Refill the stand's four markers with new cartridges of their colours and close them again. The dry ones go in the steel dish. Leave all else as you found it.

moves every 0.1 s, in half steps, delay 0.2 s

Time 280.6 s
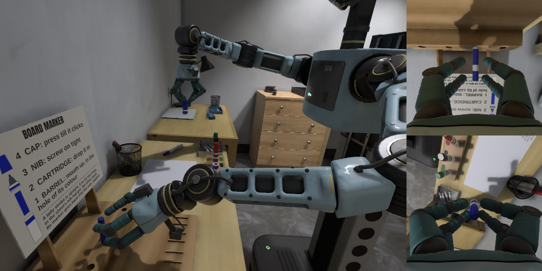C520 R489537442500600500408501461016t519484609i519516609m481514630r481486629e547494491 L458582336414550503497500400030t519523631i519477631m481477631r481522630e577534316

L502498501
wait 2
Lm500509500r500491500
Lm500516495r500484495
Lm500516495r500484495
Lm500515494r500485494
Lm500515493r500485493
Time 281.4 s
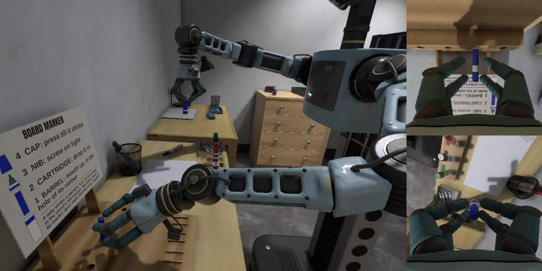C520 R489537442500600500408501461016t519484609i519516609m481514630r481486629e547494491 L457583336414550503497500400030t519523631i519477631m481484630r481516630e577534317

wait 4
L502486501
L504472501
L503454503
L505444504e501470486
L512446513
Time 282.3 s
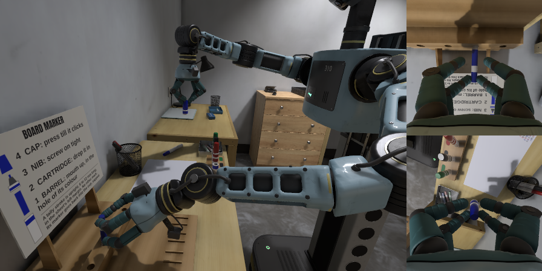C520 R489537442500600500408501461016t519484609i519516609m481514630r481486629e547494491 L457580336414550503497500400030t519523631i519477631m481489628r481511628e577533316

L524454527500498500500
L546464551
L568466572500496500500
L584466592
L591466601501496503500
